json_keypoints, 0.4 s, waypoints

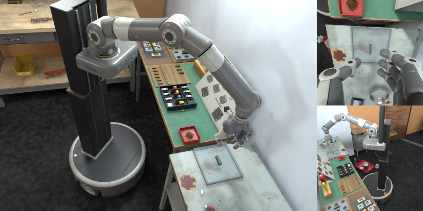R 772 -42 185, -1 0 -100, 75 66 -1, 46, tips 0 -36 175, 30 33 178, 0 33 178, -30 33 178. Base. Camera 702 -803 1081, -26 65 -72, 89 45 9
{"arm": {"points": [772.7, -42.0, 304.7, 746.9, -63.9, 185.0, 796.2, -20.5, 184.4], "thumb": [0.0, -35.8, 175.4], "index": [30.3, 33.1, 177.8], "middle": [0.0, 33.2, 177.8], "ring": [-30.3, 33.1, 177.9]}, "base": [0.0, 0.0, 0.000]}

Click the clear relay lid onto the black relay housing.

{"arm": {"points": [774.3, -47.1, 209.8, 749.7, -69.0, 89.7, 799.5, -25.1, 89.9], "thumb": [0.0, -36.2, 175.5], "index": [30.3, 33.6, 177.7], "middle": [0.0, 33.5, 177.7], "ring": [-30.3, 33.2, 177.8]}, "base": [0.1, 0.0, 0.000]}
